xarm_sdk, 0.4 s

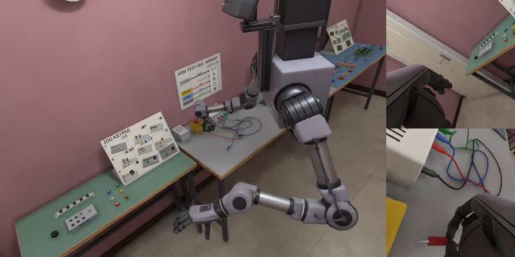R 342 -503 39, 28 21 -94, -91 -24 -33, 0, tips 14 37 108, 21 51 110, 5 44 68, -11 41 61, -27 38 55. L 442 383 263, 43 27 -86, -89 26 -37, 96, tips 15 12 123, 26 -105 124, 5 -106 125, -16 -106 122, -40 -102 103. Base. Camera 351 886 1067, 5 -82 -58, -99 2 -12
right.set_servo_cartesian([341.8, -503.1, 39.0, -160.7, 7.2, -72.8])
right.set_gripper_position(0)
right.move_thumb(14.5, 37.1, 108.3)
right.move_index(21.2, 51.4, 109.7)
right.move_middle(5.0, 44.1, 68.5)
right.move_ring(-11.5, 40.7, 61.0)
right.move_little(-27.3, 38.2, 54.6)
left.set_servo_cartesian([441.8, 382.8, 263.4, -157.0, 20.7, -97.5])
left.set_gripper_position(850)
left.move_thumb(15.0, 12.0, 123.1)
left.move_index(25.9, -105.4, 124.4)
left.move_middle(5.0, -106.2, 125.3)
left.move_ring(-16.1, -106.3, 121.7)
left.move_little(-39.7, -102.0, 103.2)
base.move(0.0, 0.0, 0.0)

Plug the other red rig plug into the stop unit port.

right.set_servo_cartesian([362.0, -518.2, 35.6, -160.7, 6.9, -79.6])
right.move_thumb(16.3, 41.6, 106.1)
right.move_index(21.2, 47.1, 107.3)
right.move_middle(5.0, 44.1, 68.6)
right.move_ring(-11.6, 40.7, 61.1)
right.move_little(-27.5, 38.2, 54.7)
left.set_servo_cartesian([441.9, 382.9, 263.4, -157.0, 20.6, -97.5])
